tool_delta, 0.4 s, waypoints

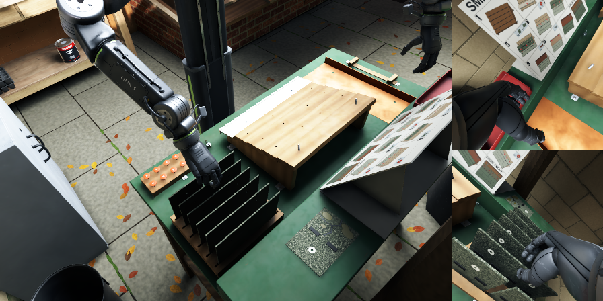R -90 633 448, -2 100 2, 66 3 -75, 20, tips 12 23 104, 20 55 105, 5 56 105, -8 34 56, -18 33 50. L 542 588 834, -22 94 26, -32 -32 89, 60, tips 12 -3 105, 18 -75 105, 3 -76 105, -10 -76 102, -23 -76 91. Base. Camera 1625, -6 76 65, 100 8 0

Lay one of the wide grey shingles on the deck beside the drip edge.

R500502517504500500491t500504500i500495500m500494500r500500501l500500500 L500500500500500500499t500499500i500500500m500500500r500500500l500499500 B500500500
